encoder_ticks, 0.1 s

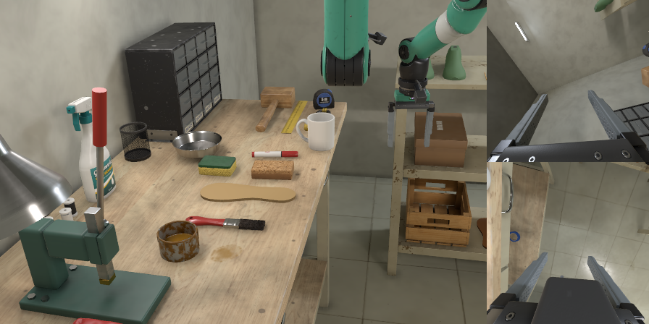R joints -34 43 12 0 -55 34, 335 25 982, 0 0 -100, 0 -100 0, 80. L joints -5 -2 97 58 8 12, 498 185 1306, 99 3 15, 13 33 -94, 80. Torso joints 592. Base. Camera -978 226 1558, 89 16 -43, 15 -99 -7
1663,2532,2190,2048,1422,2433,80,1993,2023,3151,2713,2134,2185,80,592,0,0,2048

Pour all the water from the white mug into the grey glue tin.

1663,2533,2189,2048,1422,2433,80,1964,2048,3208,2997,2397,2220,80,592,0,0,2048
